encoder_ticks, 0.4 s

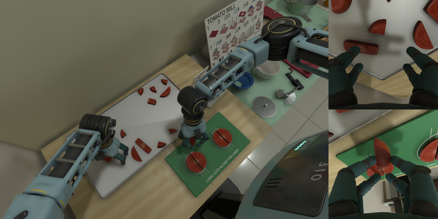R joints 70 19 -102 102 -91 73 15, 287 9 927, -35 8 -93, -39 -92 7, 21, tips 19 -18 131, 19 19 131, -19 12 130, -19 -13 130. L joints 86 46 -119 92 -96 69 -90, 450 280 908, -11 16 -98, -75 -66 -2, 81, tips 18 49 131, 19 -49 131, -19 -49 131, -19 48 131. Torso joints 825. Base. Camera 247 207 1554, 31 -29 -90, -64 -76 2
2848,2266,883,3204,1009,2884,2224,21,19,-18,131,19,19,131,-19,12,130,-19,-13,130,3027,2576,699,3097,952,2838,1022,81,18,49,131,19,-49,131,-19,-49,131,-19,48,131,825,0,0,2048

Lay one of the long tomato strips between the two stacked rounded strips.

2803,2227,866,3224,1060,2918,2009,6,19,-15,130,19,13,130,-19,12,130,-19,-13,130,3014,2574,701,2975,975,2841,797,81,18,49,131,19,-49,131,-19,-48,131,-19,49,131,825,0,0,2048
